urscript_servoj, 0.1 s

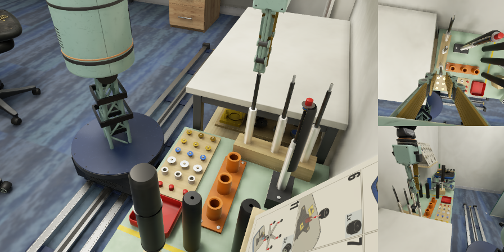R joints 63 43 115 0 23 -12, 340 -620 385, 0 1 -100, -78 -63 0, 32. Torso joints 219. Base. Camera -213 -1197 799, 36 67 -65, 88 -48 0
servoj([1.1064, 0.7515, 2.0013, -0.0041, 0.3964, -0.2118])
rq_move(209)
set_torso([0.219])
set_base([0.000, 0.000, 0.0000])

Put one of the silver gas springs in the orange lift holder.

servoj([1.1061, 0.8032, 2.0058, -0.0043, 0.3347, -0.2123])
set_base([0.000, 0.000, 0.0004])
